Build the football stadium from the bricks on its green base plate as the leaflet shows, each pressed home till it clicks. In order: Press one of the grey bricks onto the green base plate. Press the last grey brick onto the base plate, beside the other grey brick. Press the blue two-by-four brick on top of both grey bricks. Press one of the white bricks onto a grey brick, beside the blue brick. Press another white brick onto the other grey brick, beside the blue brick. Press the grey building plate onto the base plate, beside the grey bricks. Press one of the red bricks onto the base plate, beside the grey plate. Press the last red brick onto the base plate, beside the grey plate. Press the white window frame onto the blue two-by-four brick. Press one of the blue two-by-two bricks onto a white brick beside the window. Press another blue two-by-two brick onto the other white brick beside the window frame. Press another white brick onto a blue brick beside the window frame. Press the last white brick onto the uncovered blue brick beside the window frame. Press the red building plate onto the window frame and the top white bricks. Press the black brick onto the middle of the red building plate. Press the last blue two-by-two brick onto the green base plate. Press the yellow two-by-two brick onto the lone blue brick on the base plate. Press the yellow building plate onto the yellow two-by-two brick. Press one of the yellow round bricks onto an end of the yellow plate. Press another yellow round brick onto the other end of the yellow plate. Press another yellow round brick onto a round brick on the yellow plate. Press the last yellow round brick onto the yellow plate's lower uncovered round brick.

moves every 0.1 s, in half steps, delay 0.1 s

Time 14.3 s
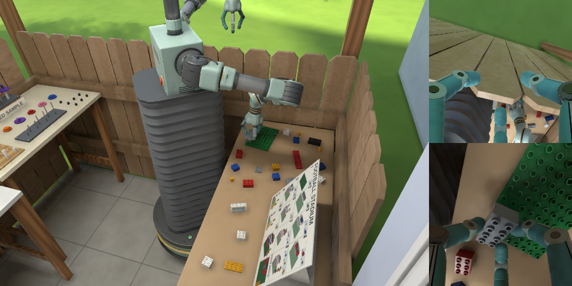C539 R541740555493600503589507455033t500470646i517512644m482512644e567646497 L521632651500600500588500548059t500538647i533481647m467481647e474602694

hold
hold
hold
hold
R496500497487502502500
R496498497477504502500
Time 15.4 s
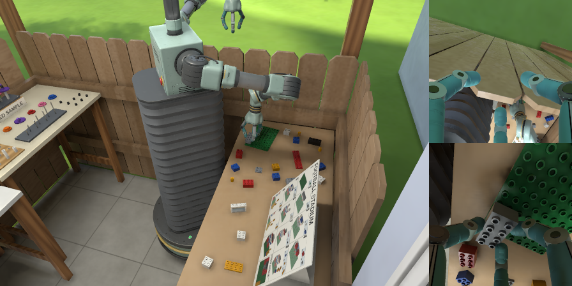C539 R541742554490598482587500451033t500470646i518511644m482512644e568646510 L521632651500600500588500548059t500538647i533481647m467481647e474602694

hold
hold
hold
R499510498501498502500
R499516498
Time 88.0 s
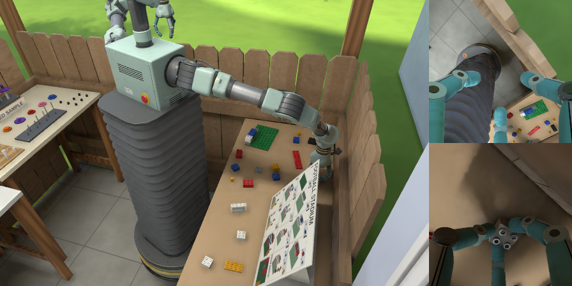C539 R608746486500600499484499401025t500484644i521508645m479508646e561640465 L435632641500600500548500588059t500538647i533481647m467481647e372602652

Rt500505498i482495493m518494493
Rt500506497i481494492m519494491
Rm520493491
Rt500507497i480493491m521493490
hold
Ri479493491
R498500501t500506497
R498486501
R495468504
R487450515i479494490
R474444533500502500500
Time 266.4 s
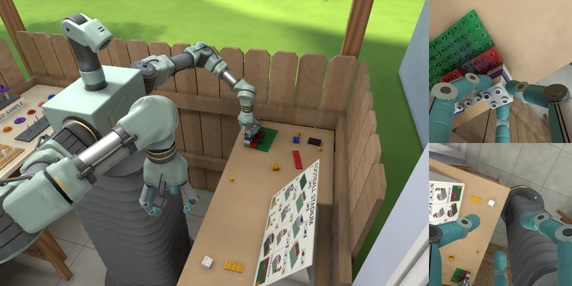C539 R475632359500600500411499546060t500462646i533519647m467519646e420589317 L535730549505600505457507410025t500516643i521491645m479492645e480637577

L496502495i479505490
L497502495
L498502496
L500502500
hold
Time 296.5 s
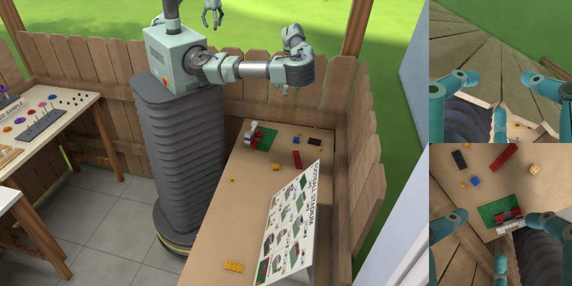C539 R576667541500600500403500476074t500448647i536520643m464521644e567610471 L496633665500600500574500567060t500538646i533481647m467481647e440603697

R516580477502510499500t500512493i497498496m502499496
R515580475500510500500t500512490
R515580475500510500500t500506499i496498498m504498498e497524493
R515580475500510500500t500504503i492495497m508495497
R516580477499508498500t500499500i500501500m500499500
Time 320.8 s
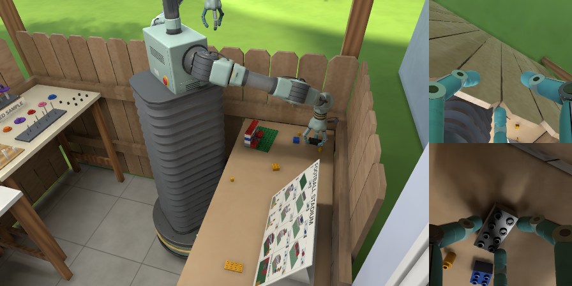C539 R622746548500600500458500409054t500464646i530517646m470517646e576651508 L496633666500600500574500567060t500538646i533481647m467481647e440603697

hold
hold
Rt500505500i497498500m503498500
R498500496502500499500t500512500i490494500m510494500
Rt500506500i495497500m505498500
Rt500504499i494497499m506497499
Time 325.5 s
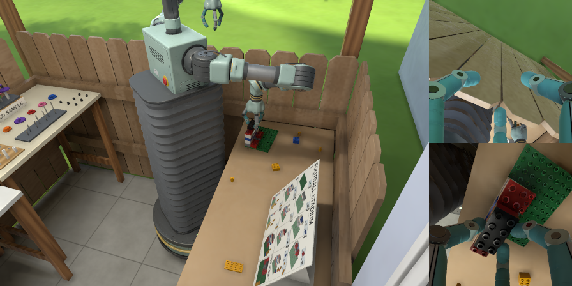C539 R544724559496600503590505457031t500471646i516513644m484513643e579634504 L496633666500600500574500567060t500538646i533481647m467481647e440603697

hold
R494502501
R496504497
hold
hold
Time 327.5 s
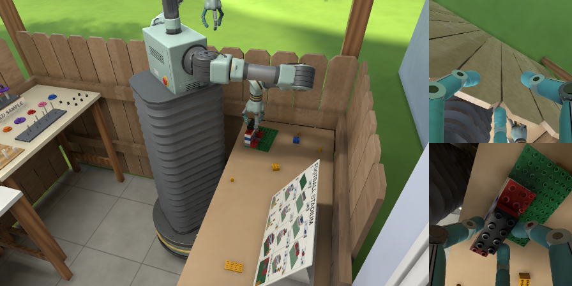C539 R543724559497600503590505457036t500468647i518515644m482515644e579634505 L496633666500600500574500567060t500538646i533481647m467481647e440603697

Rt500497500i511503502m489503502
hold
Ri504500501m495501501
R497498499
R498488496
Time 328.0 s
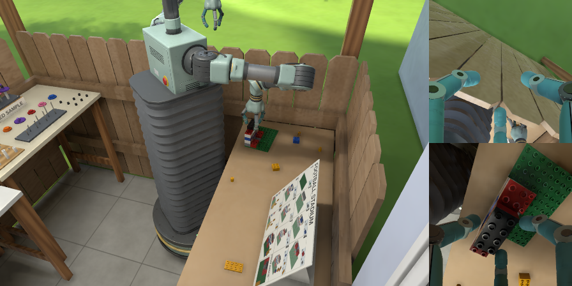C539 R543724559497600503590504457056t500463647i530518646m470518646e579634505 L496633666500600500574500567060t500538646i533481647m467481647e440603697

R498480496
R498474496
R498476496499500498500
R499482498495500494500
R498488501494500492500
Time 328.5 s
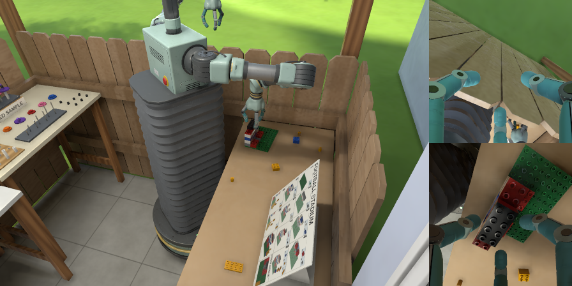C539 R543720559497600503590504457057t500463647i531518647m468519646e579631504 L496633666500600500574500567060t500538646i533481647m467481647e440603697

R498496501
hold
hold
hold
hold
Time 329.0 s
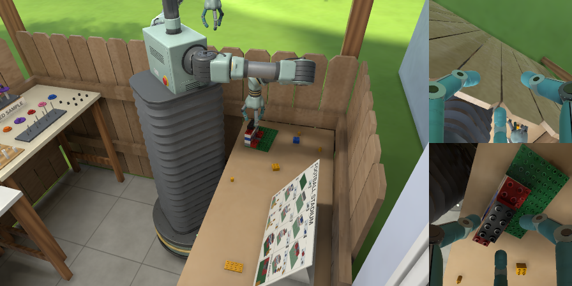C539 R543718559500600500590500457057t500463647i531518647m468519646e579630507 L496633666500600500574500567060t500538646i533481647m467481647e440603697

hold
hold
R496504497
hold
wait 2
R491502504498500501500t500503500i498499500m501499501
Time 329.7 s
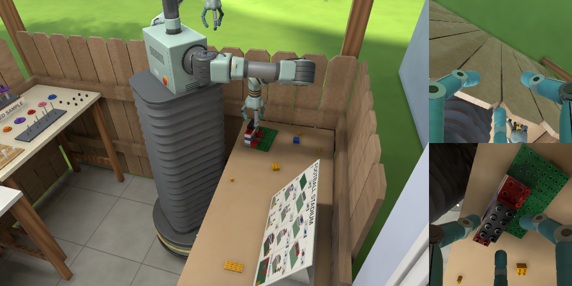C539 R543718559500600500590500457057t500463647i531518647m468519646e579630507 L496633666500600500574500567060t500538646i533481647m467481647e440603697

R486500509t500506500i496498500m503497501
R486500509m504497500
Rt500506500i496498500m505497500
R496502500t500506500i496497500m505497500
Rt500506500i496497500m505497500
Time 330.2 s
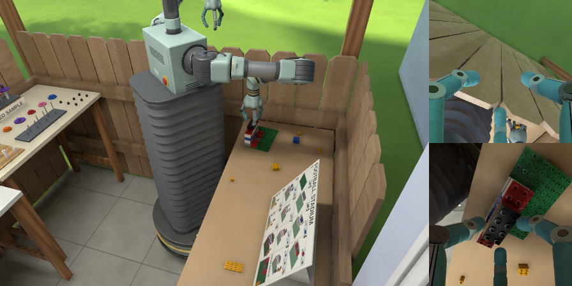C539 R542718560500600499590500457046t500470647i527516647m473516647e580630510 L496633666500600500574500567060t500538646i533481647m467481647e440603697

Rt500506500i496497500m505497500
Rt500506500i496498500m505497500
Rt500506500i495498500m505497500
Rt500506500i495498500m505497500
Rt500506500i496498500m505497500
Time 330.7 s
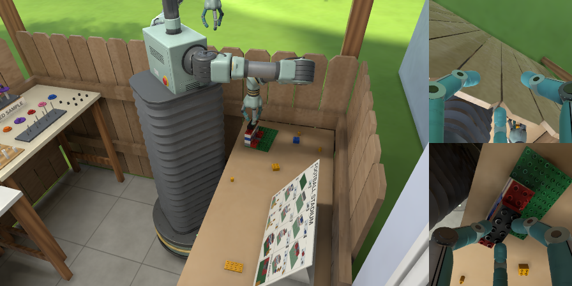C539 R541718560500600500590500457029t500480647i521512647m480511647e580630510 L496633666500600500574500567060t500538646i533481647m467481647e440603697

Rt500506500i496497500m505497500
Rt500506500i496497500m505497500
Rt500506500i496497500m505497500
Ri495498500m505497500
Ri495498500m505497500
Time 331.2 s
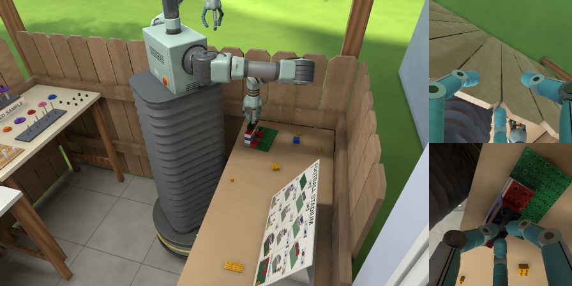C539 R541718560500600500590500457013t500489647i515508647m487507647e580630510 L496633666500600500574500567060t500538646i533481647m467481647e440603697

Ri495497500
Ri497498499m502499499
R499510498i497498500m502499500
R497518499m501500500
R497526499m501500500
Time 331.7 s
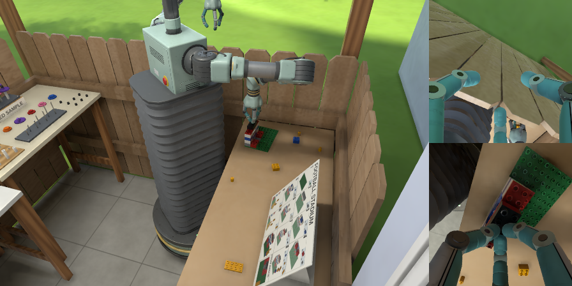C539 R542719560500600500590500457005t500490647i510506647m491505647e580631510 L496633666500600500574500567060t500538646i533481647m467481647e440603697

R497524499
R499526498
Rt500499500
R503520496m498500501
R503522496
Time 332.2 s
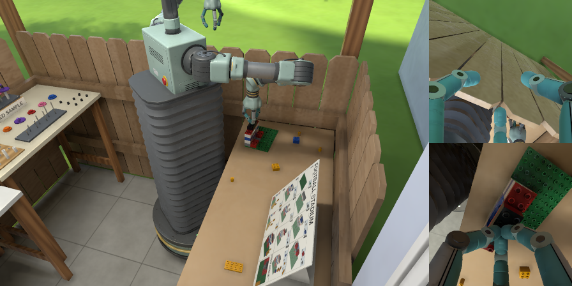C539 R541720561500600500590500457000t500493645i507505646m494505646e580632511 L495633666500600500574500567060t500538646i533481647m467481647e440603697

R503524496502500499500t500497502i502500501
R503524496m497500501
Rt500496503m496500502
Rt500495503i503500502
Rt500498502i499498500m500498500
Rt500502499i495496497m505496497
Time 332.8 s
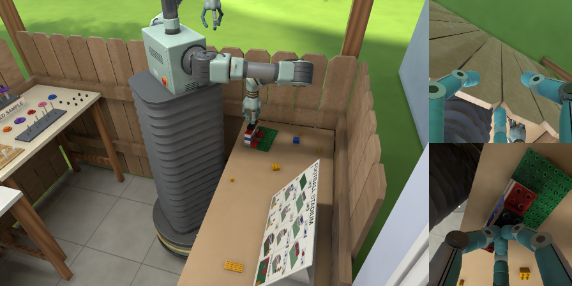C539 R541720561500600500590500457000t500493645i507505646m493505645e579632510 L495633666500600500574500567060t500538646i533481647m467481647e440603697

Rt500505497i491494494m509494494
R501500497500500500500t500504498m508494495
R503488496t500496501i500499498m500499498
R503474496t500481503i515508502m485508502
R505466496t500476502i525515502m475515502
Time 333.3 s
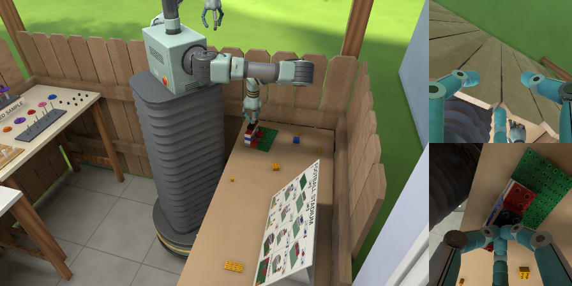C539 R541720561499600500590501457001t500491645i507504645m493504644e580632510 L496633666500600500574501567060t500538646i533481647m467481647e440603697

R511466495t500475501i524514502m476514502
R532482493499498498500
R556500491499496498500m493504500
R573518490499492498500
R579528489500490500500
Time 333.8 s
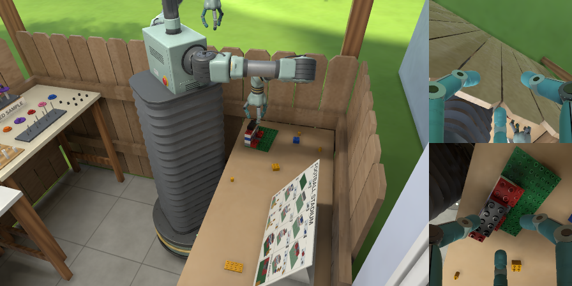C539 R548715560500600500591500459058t500463646i532519647m468519647e579627506 L495632666500600500574500567060t500538646i533481647m467481647e440602697

R577534490500490500500
R574536489500490500500
R573536490500490500500
R573536490500490500500
R573536490502490499500
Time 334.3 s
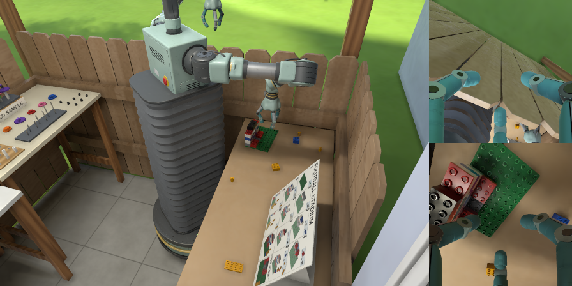C539 R565722558500600500594500466059t500462646i532519647m468519647e578627500 L496633666500600500574500567060t500538646i533481647m467481647e440603697

R573536490501490497500
R573536490501490497500
R573538491499490498500
R573538490500492500500
R573536491500490500500
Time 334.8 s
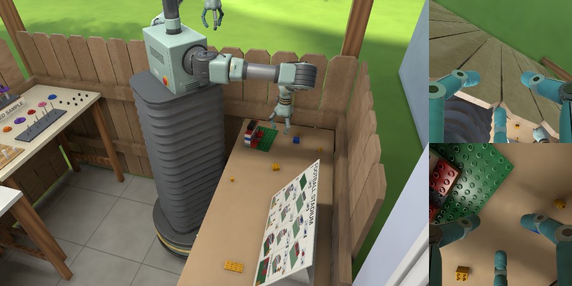C539 R581730556500600500596500473059t500462646i532519647m468519647e578630499 L496633666500600500574500567060t500538646i533481647m467481647e440603697

R573536490500490500500
R569534491501490497500
R556528493
R538520495
R519510498500500500500
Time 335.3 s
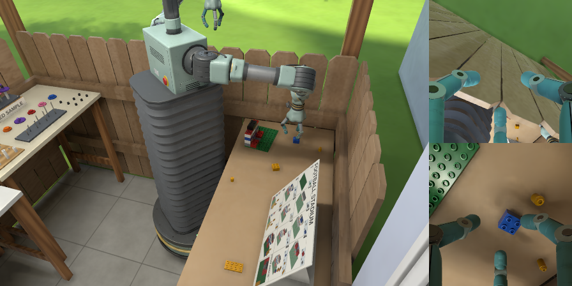C539 R596737554500600500598500479059t500462646i532519647m468519647e578634502 L496633666500600500574500567060t500538646i533481647m467481647e440603697

hold
hold
R497502499
hold
R497506499t500504500i496498500m504498500
R496522500t500504499i494496498m506496498
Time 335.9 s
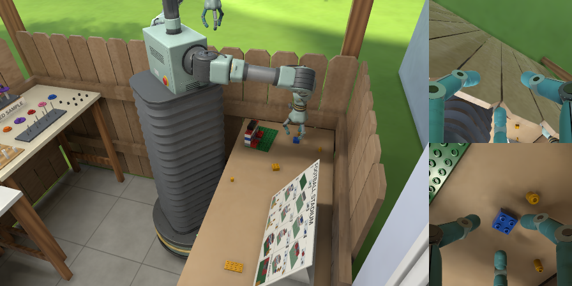C539 R598738554500600500598500479059t500462646i532519647m468519647e578635503 L496633666500600500574500567060t500538646i533481647m467481647e440603697

R493540499502498499500t500516496i480488493m520488493
R493548499t500503500i495497499m504497499
R496542500t500513497i485491495m515492495
R497528499t500494503i509505504m491505504
R496520497t500494502i510506504
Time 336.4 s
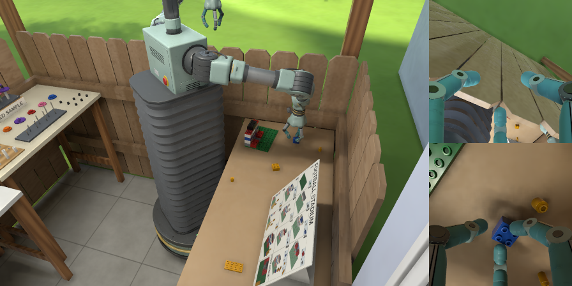C539 R597745555501600501598500480028t500476644i517509642m480511644e578640504 L496633666500600500574500567060t500538646i533481647m467481647e440603697

Ri516509506m490507503
Ri519510507m495504501
Ri521511507m499501500
Ri523512508
Ri525513508
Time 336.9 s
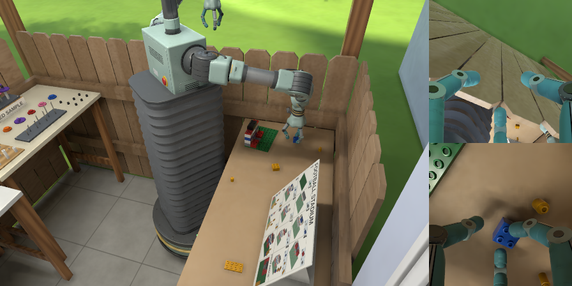C539 R597745555501600501598499479043t500467647i519511641m471517647e578640504 L495633666500600500574500567060t500538646i533481647m467481647e440603697

Ri522514507
Ri498500500
Ri489495498
R496498497i488493497
Rt500505500i494497498m504498500
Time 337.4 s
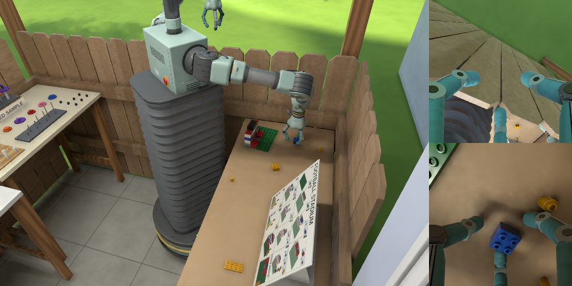C539 R597747554500600500598500480054t500467647i534519648m471517647e578641505 L496633666500600500574500567060t500538646i533481647m467481647e440603697

R499508498498502501500t500512500i491495499m510494500
R499514498497502504500t500512500i489494500m510494500
R498516496t500506500i489494500m506496500
Rt500504500i497498500m505497500
Rt500503499i496498498m506498498
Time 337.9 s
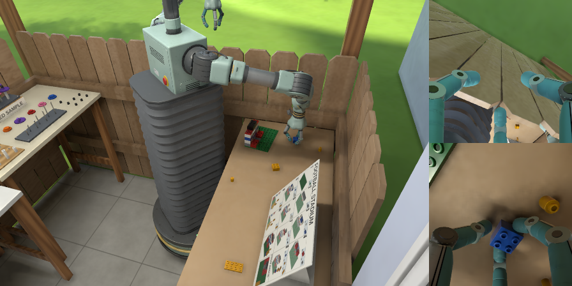C539 R597748554499600500598501479032t500479647i523513647m478511647e578642506 L496633666500600500574500567060t500538646i533481647m467481647e440603697

R496506495t500509496i489494495m513494494
Rt500513493i481489490m520490489
Rt500512494i479489490m521490489
hold
R498492496m520492490
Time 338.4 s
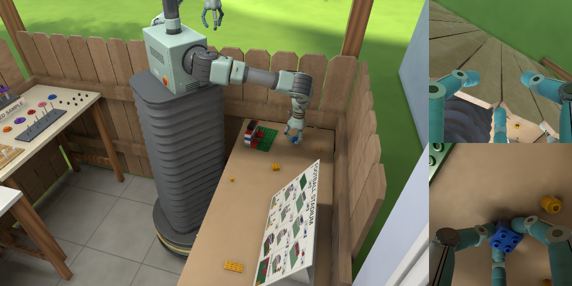C539 R597748554499600499598501479025t500485644i523511646m481508646e578643506 L496633666500600500574500567060t500538646i533481647m467481647e440603697

R498478496i480491491
R499458498
R497444499
R497434499
R497432499e505446493
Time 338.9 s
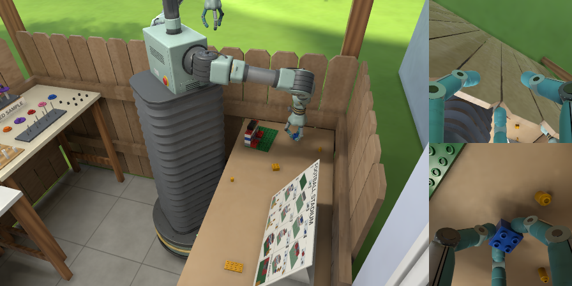C539 R597741554499600499598501479025t500485644i523511646m481508646e578639504 L496633666500600500574500567060t500538646i533481647m467481647e440603697

R497440499e504450494
R498450501e503462496
R499470498
hold
hold
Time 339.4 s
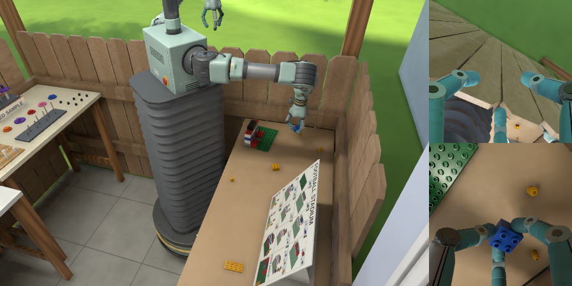C539 R597730554499600499598501479025t500485644i523511646m481508646e579630501 L496633666500600500574500567060t500538646i533481647m467481647e440603697

Ri479492491m521493490
hold
B500500499
B499501490
B497502473
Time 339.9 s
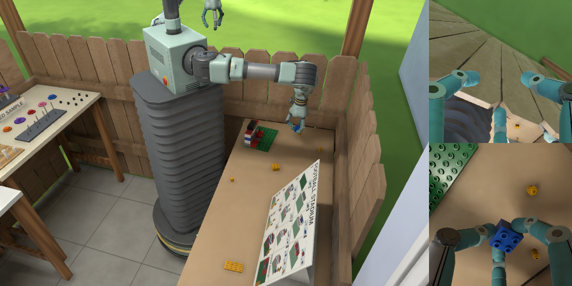C539 R597730554499600499598501479025t500485644i523511646m481508646e579629501 L496633665500600500574500567060t500538646i533481647m467481647e440603697

B495504454
B493505440
B492505433
B492505434
B494504443
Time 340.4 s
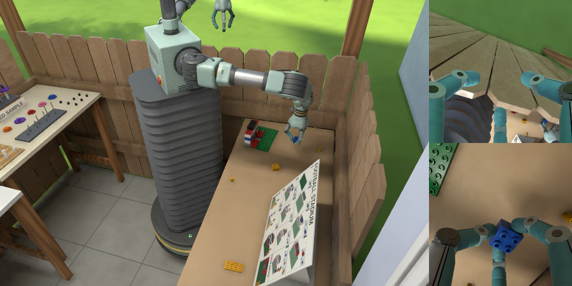C539 R591730528499600499592501462025t500485644i523511646m481508646e565629482 L511633656500600500585500553060t500538646i533481647m467481647e458603698

B496503459
Rt500508496i478492490m521494490 B498501478
B498501485
B497501477
B494502458
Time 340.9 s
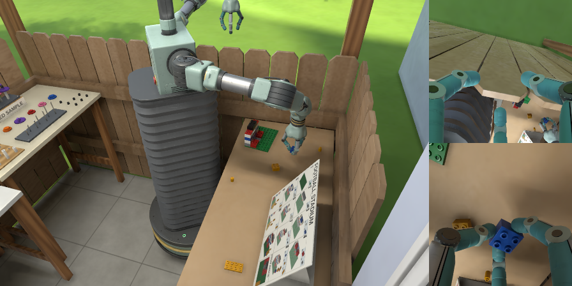C539 R585730513499600500587501452025t500485644i522511646m481508646e552629468 L520633649499600500590501543060t500538646i533481647m467481647e474603695

B492502443
B491503434
B491503434
B492503442
B494502457
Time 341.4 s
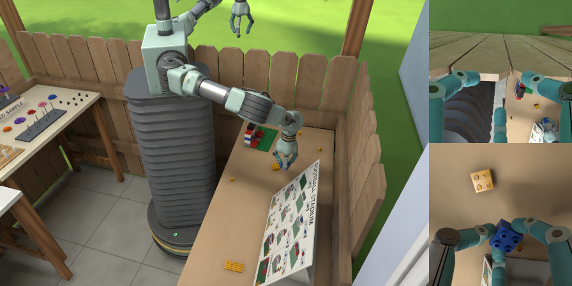C539 R568730486499600500576501435025t500485644i522511646m481508646e530629450 L531632632500600500597500524060t500538646i533481647m467481647e495603688

B497501476
Rm522495489
hold
hold
R496500500
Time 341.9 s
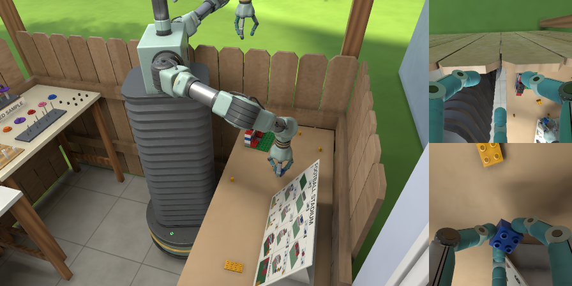C539 R563730479499600500572501431025t500485644i523511646m481509646e519629444 L535633628499600500598501518060t500538646i533481647m467481647e504603684

hold
hold
hold
hold
R500502529500498500500
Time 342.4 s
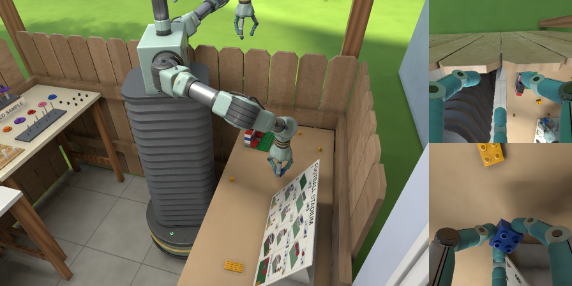C539 R563730479499600500572501431025t500485644i523511646m481509646e519629444 L535632627500600500598500518060t500538646i533481647m467481647e504603684

R503504561499494498500
R505506604499490498500i477493489
R507506630499488498500
R508506647499486498500
R510506650499486498500
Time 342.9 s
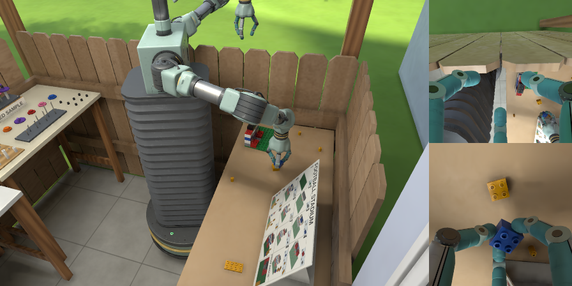C539 R564730497499600499576500435025t500486644i522512646m481509646e525630452 L535633627500600500598500518060t500538646i533481647m467481647e504603684

R508508651499486498500
R507508650501486497500
R508508651500486496500t500507497
R509508649500486496500
R509508649498486496500
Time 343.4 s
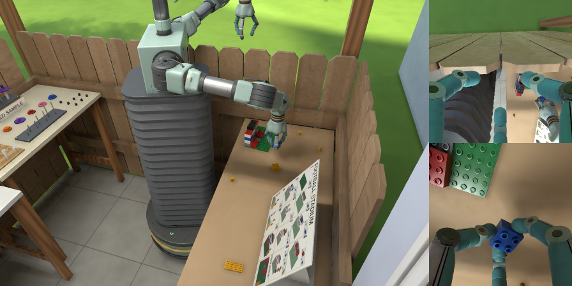C539 R566732530501600499582498443025t500486644i522512646m481509646e537634476 L535633628500600500598500518060t500538646i533481647m467481647e504603684

R509508649501486497500
R509508649501486497500
R508512647501486497500
R507522645498486496500
R508534636498488496500
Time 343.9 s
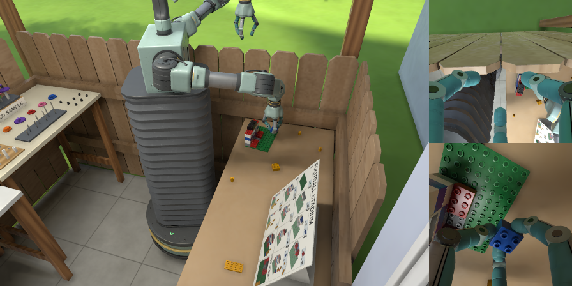C539 R569734562503600498588497452025t500485644i522512646m481509646e541639505 L535633628500600500598500518060t500538646i533481647m467481647e504603684

R504544596499490498500m523495489
R502546550
R499532512
R497518499
R498504496
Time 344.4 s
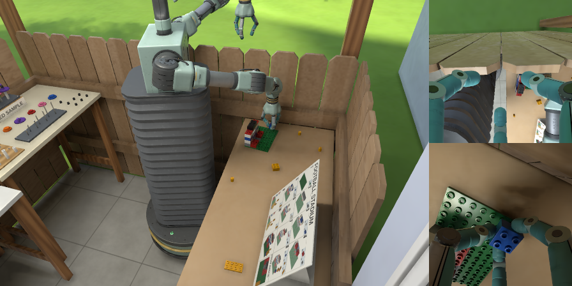C539 R570742578503600498590496457025t500486644i522512646m481509646e537648526 L535633628500600500598500518060t500538646i533481647m467481647e504602684

hold
Rm522496489
hold
Rt500506497
Rm523495489
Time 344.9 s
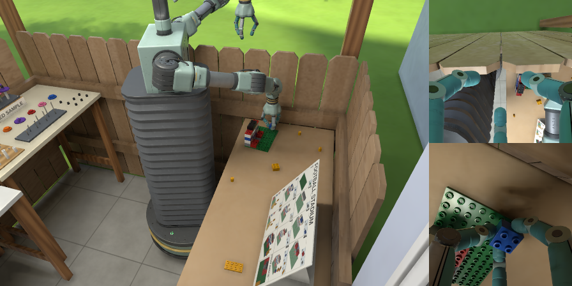C539 R570742578504600498590496457025t500486644i522512646m481509646e537649526 L535633628500600500598500518060t500538646i533481647m467481647e504603684

R498498496
hold
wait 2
R496508497
R496514495501498502500
R496520495
